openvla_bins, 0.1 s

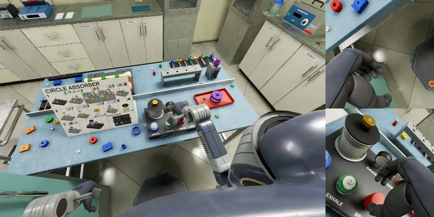R 84 50 705, 0 55 83, -33 -79 52, 43, tips 15 18 125, 24 76 125, 6 76 125, -10 40 65, -22 40 58. L -279 382 520, 15 86 49, 28 44 -85, 40, tips 15 -19 124, 21 -75 125, 4 -74 126, -12 -75 122, -27 -77 109. Base. Head -18 56. Camera 738, 0 -55 -83

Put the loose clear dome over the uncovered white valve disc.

145 126 132 128 132 134 115 128 128 128 128 128 128 128 128 128 128 128 128 128 128 128 128 128 128 128 128 128 107 128 128 128 128 128 128 128 128 128 128 128 128 128 128 128 128 128 128 128 128
